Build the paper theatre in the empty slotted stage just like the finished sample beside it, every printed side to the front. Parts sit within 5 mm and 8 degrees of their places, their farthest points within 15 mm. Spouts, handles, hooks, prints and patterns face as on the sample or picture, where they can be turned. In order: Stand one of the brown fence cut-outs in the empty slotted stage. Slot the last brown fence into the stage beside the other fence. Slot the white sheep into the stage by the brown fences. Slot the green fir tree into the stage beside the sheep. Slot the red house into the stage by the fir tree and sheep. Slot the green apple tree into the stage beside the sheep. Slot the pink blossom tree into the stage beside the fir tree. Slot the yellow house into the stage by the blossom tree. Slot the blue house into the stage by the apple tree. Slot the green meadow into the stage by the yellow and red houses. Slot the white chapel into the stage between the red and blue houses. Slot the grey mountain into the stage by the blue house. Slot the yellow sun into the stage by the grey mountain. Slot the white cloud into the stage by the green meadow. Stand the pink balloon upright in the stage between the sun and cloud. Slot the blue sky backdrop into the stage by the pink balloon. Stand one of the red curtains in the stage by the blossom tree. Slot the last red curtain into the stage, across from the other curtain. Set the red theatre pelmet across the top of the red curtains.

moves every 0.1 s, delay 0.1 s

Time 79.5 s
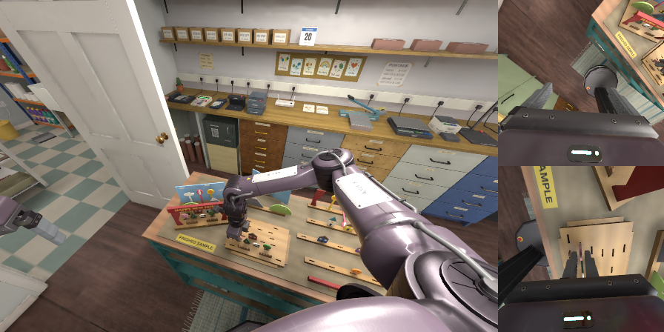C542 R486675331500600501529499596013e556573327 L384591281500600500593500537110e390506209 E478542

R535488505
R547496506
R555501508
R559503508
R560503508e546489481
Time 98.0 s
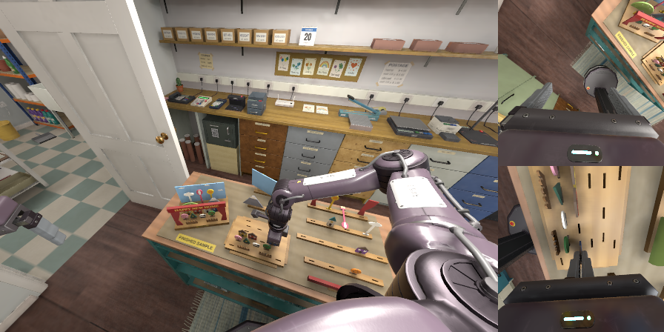C542 R522680326500600500530500595002e585571318 L384591281500600500593500537110e389506210 E478542

hold
R501507501
hold
hold
R500507502499500500510
hold
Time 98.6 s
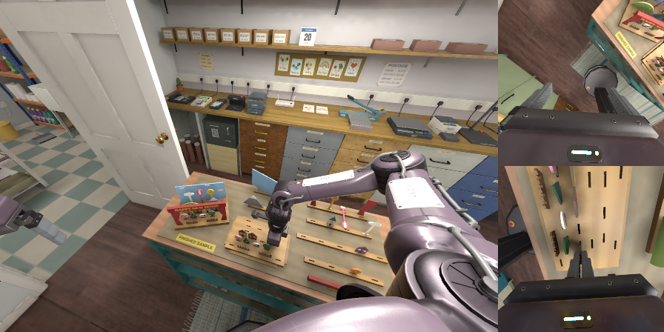C542 R522681327500600500530500595002e585572319 L384591281500600500593500537110e390506210 E478542

hold
hold
hold
hold
R501498500
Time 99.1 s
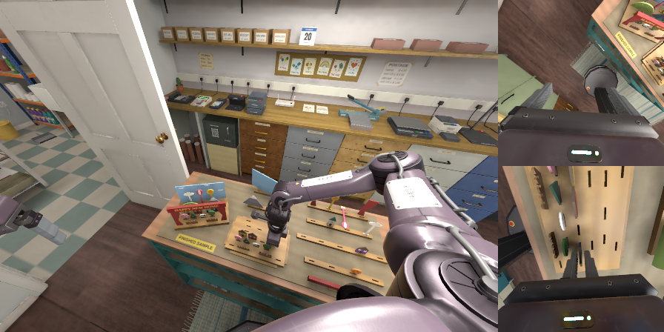C542 R522682326500600500530500595012e584572318 L384591281500600500593500537110e390506209 E478542

R502494500
R501487502
R500478504
R502479510
R505487518
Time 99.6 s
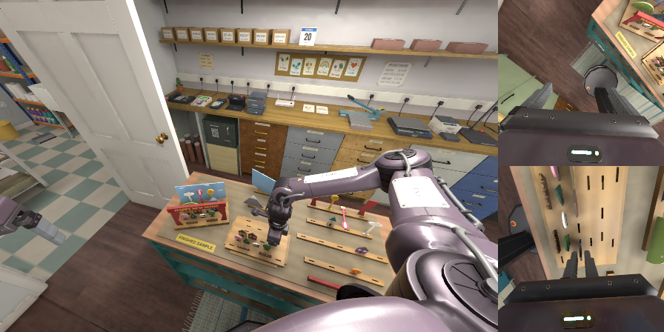C542 R522674327500600500530500595012e587568318 L384591281500600500593500537110e390506210 E478542

R508495530500500500508
R511500543
R513502552
R513502557
R513502555e483495510
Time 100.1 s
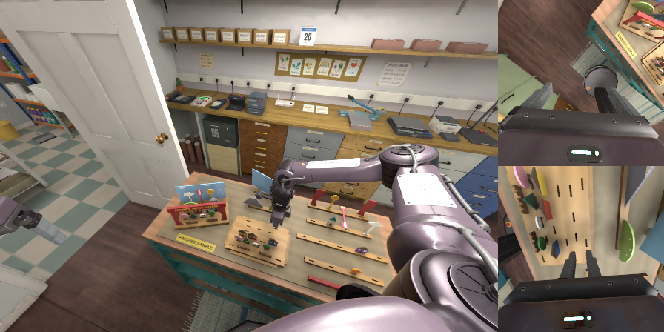C542 R528671348500600500530500595020e584567319 L384591281500600500593500537110e389506210 E478542

R512502549
R509503538
R506505525
R504506515
R503507507
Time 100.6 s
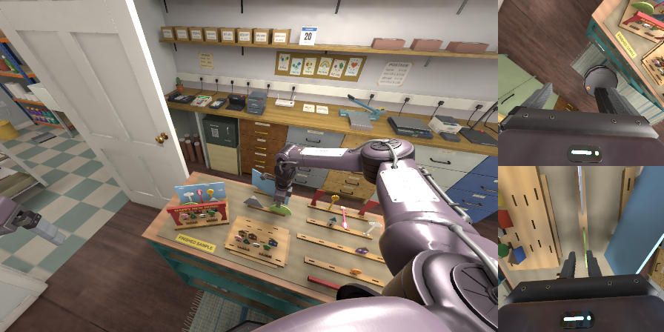C542 R533672368500600500530500595020e576567323 L384591281500600500593500537110e390506209 E478542

R502507503
hold
R500503501
hold
hold
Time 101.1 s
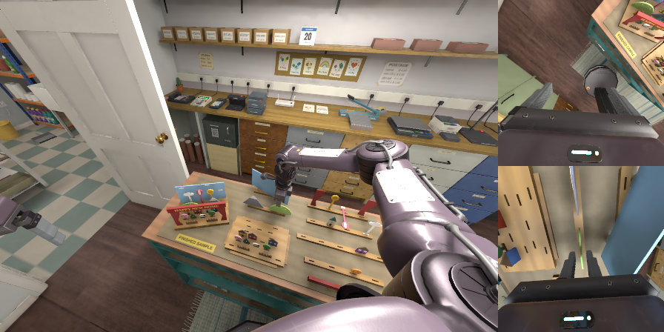C542 R533673369500600500530500595020e576567323 L384591281500600500593500537110e390506209 E478542

hold
R500505502
R501509502
R501512501499499500500
R500514502
R500513502
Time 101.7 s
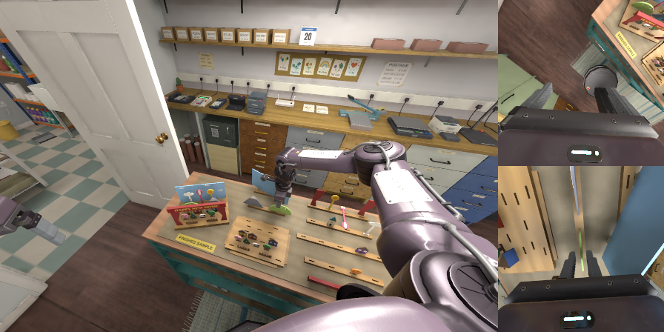C542 R533676369500600500529500596020e574570323 L384591281500600500593500537110e390506209 E478542

R501511501
R501507502
R500504502
R500503502
R501503502500500500480
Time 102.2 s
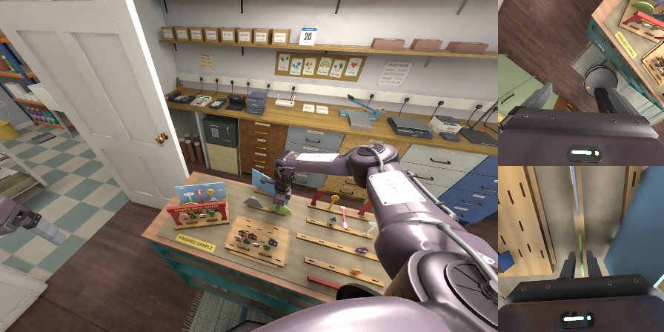C542 R533680369500600500529500596020e573571323 L384591281500600500593500537110e390506209 E478542

hold
hold
hold
hold
hold
hold
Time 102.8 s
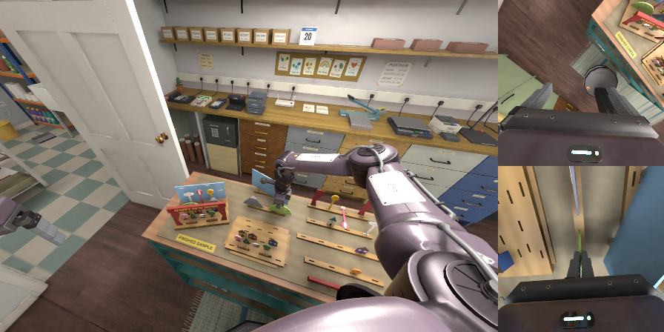C542 R533680369500600500529500596002e573571323 L384591281500600500593500537110e390506209 E478542

hold
R500496502
R500490501
R499482501
R496478499
R487485493
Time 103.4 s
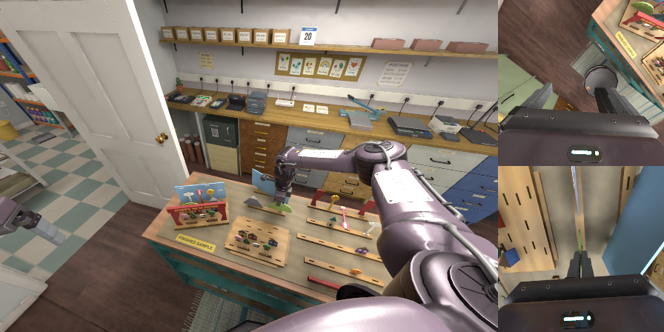C542 R532672369500600500529500596002e576567323 L384591281500600500593500537110e390506209 E478542

R476495487
R464500480
R455502473
R450503470
R448503469
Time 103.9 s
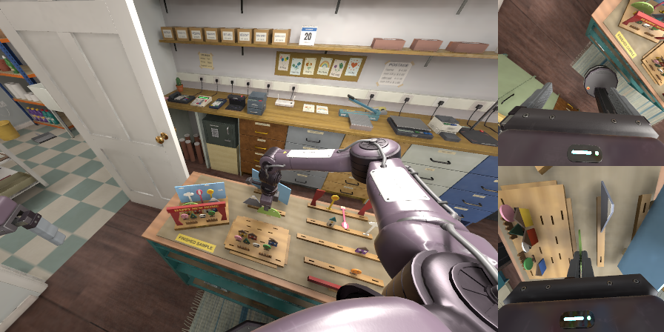C542 R511670356500600500529500596002e569568325 L384591281500600500593500537110e390506209 E478542

R452502471e468503507
R459502475e471501505
R472503483e478501503
R483505490
R493507497
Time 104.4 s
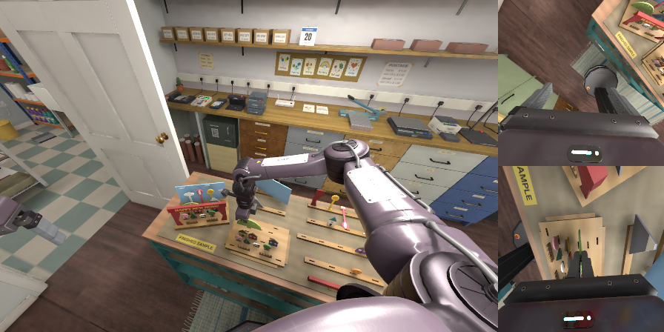C542 R492671343500600500529500596002e557570328 L384591281500600500593500537110e390506209 E478542

R498507500
R500506501
hold
R500502501500501500500
hold
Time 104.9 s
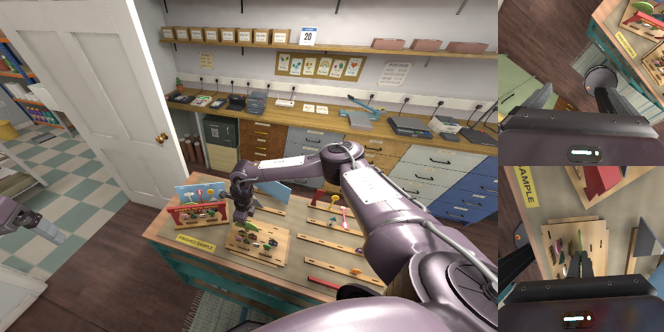C542 R491672343500600500530500596002e556571327 L384591281500600500593500537110e390506209 E478542

hold
R501504502500499500500
R501507502
R500508502
R500508502501500501500
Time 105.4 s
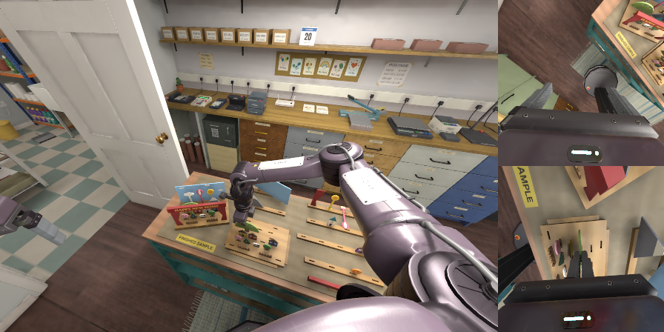C542 R491674343500600500529500596002e555572327 L384591281500600500593500537110e390506209 E478542

R501507502
R501507501500500500500
R500507502
R500509502
R501511502
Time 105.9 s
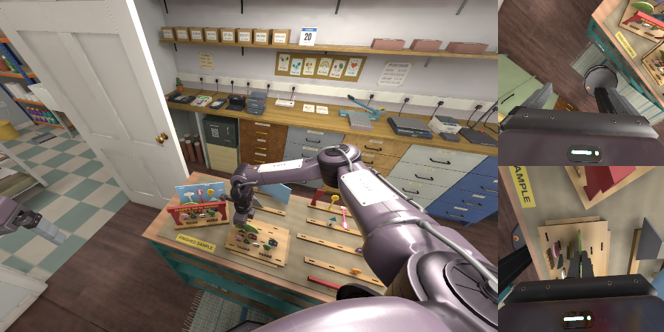C542 R491677343500600500529500596002e555574327 L384591281500600500593500537110e390506210 E478542

R501512502
R501509502
hold
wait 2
R501506501500500500510
hold
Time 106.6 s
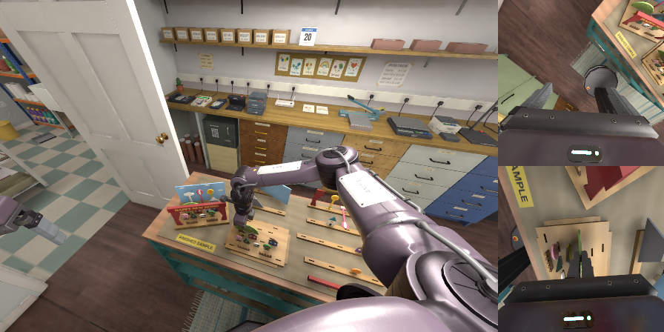C542 R491679343500600501529499596002e554575327 L384591281500600500593500537110e390506210 E478542

hold
hold
hold
hold
R500499501
R501494501
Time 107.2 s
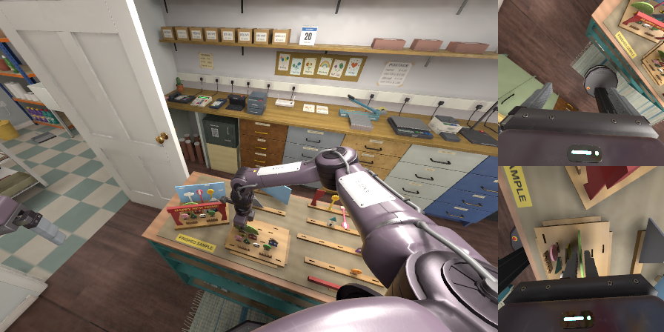C542 R491679343500600501529499596012e554575326 L384591281500600500593500537110e390506209 E478542

R502485502
R504476502
R512475502499500500508
R524482504
R537491504
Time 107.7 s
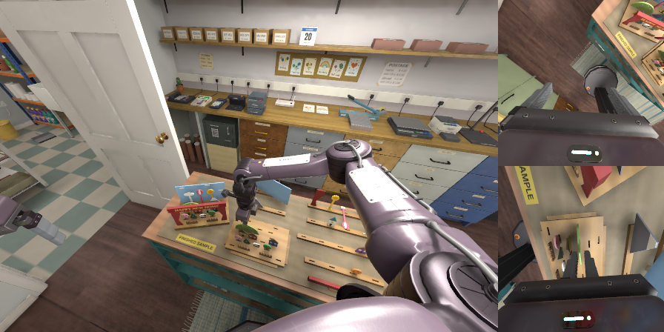C542 R497668343500600500529500596012e563569327 L384591281500600500593500537110e390506209 E478542

R549498505
R556502506
R560503506
R561502506
R560502505e540489477
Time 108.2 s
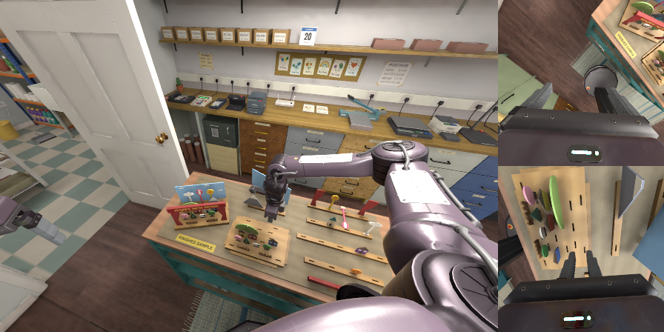C542 R527667346500600500529500596020e587565318 L384591281500600500593500537110e389506209 E478542

R561502505
R560502506
R561503506
R561503507
R561503506
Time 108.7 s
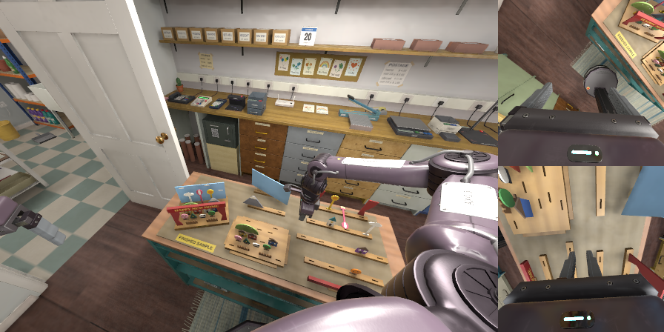C542 R561667348500600500529500596020e605562303 L384591281500600500593500537110e389506210 E478542

R561502506
R557502506
R550502505
R539503505
R526505504
